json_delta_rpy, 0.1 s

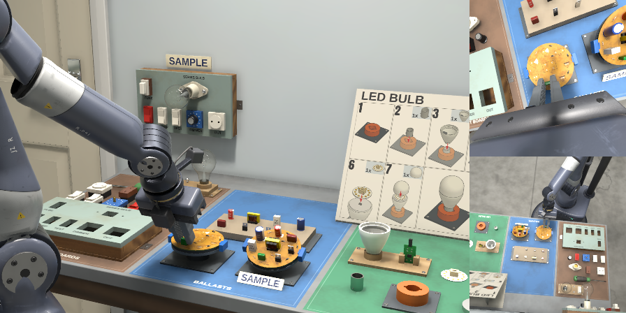R 373 -52 60, 47 14 -87, 27 -96 -1, 12. Camera -450 -854 561, 74 61 -29, 63 -77 -1

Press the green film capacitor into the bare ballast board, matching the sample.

{"arm": {"position": {"x": -0.2, "y": 0.0, "z": -1.0}, "grip": 0.00}}
